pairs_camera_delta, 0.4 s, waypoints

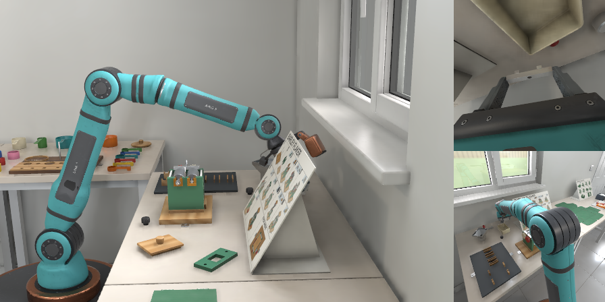R 251 112 1737, 53 85 1, 34 -22 92, 83. Camera 586, -2 -97 -24

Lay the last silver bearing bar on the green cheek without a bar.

position x=-150 y=-65 z=-35 rotation rx=-3.0 ry=+24.5 rz=+5.0 grip=-10
